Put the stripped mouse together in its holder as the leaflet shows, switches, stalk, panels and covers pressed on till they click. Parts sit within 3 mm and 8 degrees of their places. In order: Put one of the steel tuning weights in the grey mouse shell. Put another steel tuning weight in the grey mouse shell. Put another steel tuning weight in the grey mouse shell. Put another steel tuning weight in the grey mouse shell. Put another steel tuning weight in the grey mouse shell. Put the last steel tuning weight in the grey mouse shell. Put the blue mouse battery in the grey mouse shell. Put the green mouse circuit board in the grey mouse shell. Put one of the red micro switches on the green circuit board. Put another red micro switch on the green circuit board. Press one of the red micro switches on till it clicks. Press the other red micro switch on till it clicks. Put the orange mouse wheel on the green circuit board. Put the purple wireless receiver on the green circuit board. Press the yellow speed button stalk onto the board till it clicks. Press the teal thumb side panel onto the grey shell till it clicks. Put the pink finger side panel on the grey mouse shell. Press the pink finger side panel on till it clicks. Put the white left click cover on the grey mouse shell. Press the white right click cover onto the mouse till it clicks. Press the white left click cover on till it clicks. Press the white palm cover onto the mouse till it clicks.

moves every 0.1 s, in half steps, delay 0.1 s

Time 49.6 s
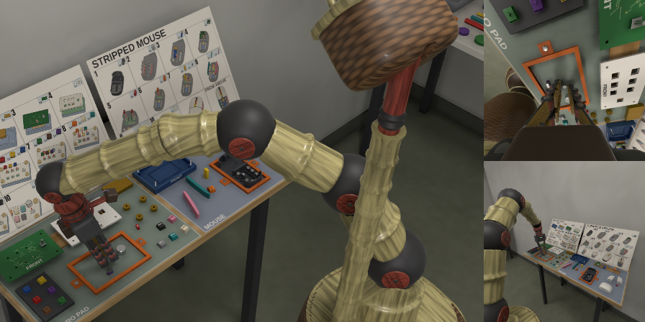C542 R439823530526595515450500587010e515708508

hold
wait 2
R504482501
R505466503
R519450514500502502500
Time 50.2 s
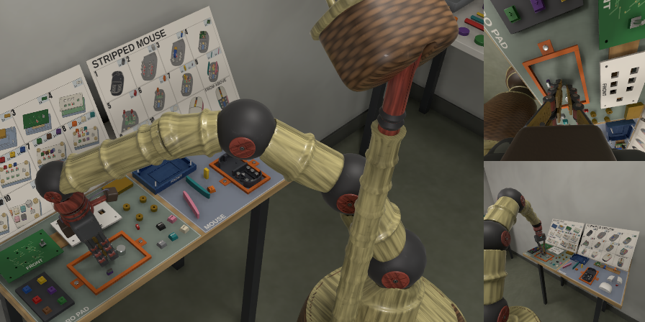C542 R440820530525595515450499587009e516707508

R538448531500506500497
R560460552500510500505
R575476567500514498500
R582492575498514498500
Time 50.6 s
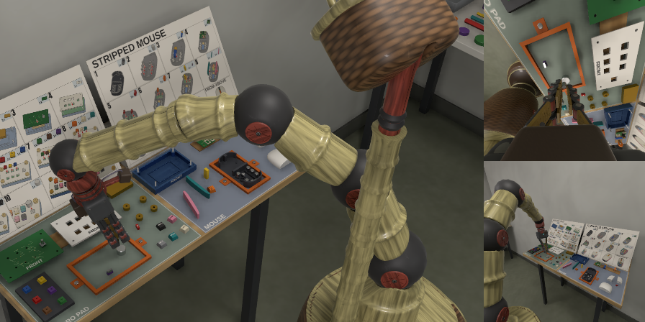C542 R450813540526596513456499590009e525700512

R584494575499516496500
R584496575501516496500
R584496573500518498500
R584496573500518498500
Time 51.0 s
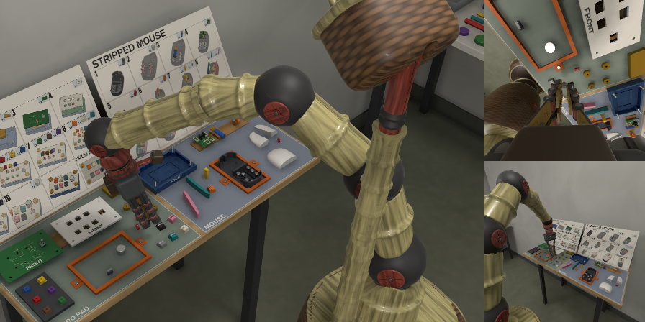C542 R466813555529595509466501594009e534695519

R586496576500518498500
R584496575501518496500
R584494575498518498500
R584496575498518498500
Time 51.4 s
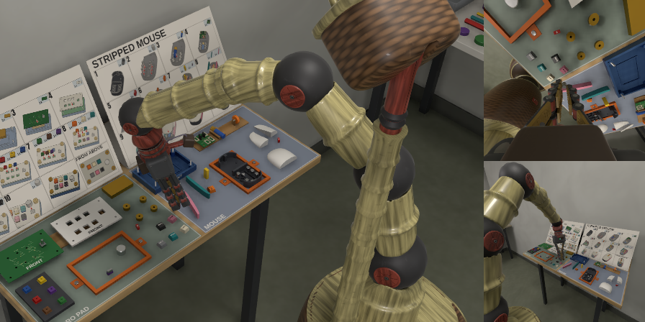C542 R483813570531595505478502598009e542692525

R584496575500518498500
R584496573500516498500
R584496575500516498500
R584496575500516498500
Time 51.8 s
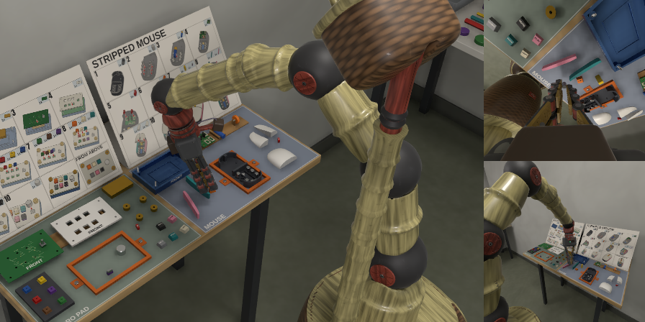C542 R500813585531595500490503599009e549690532

R582496575500514498500
R575500567500512498500
R565506559500510498500
R546518541500506498500
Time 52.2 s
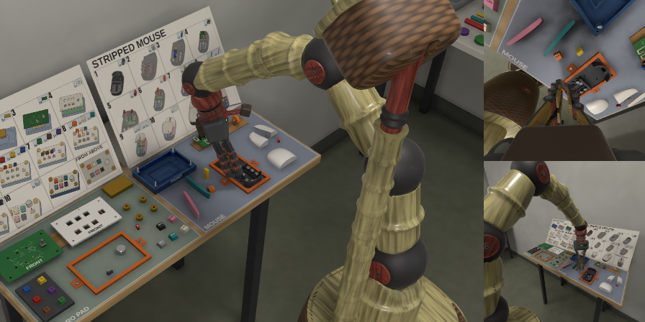C542 R515814599532595496500504600009e554691539

R529528525500504498500
R514530509
R506524501
hold
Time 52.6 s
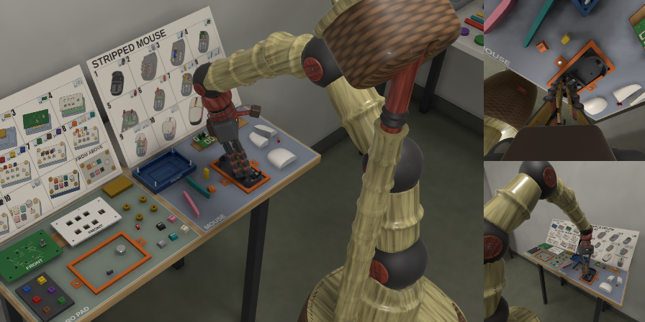C542 R519819603533594495502504600009e554693542

R502502498
R502496500
hold
hold
R502498500
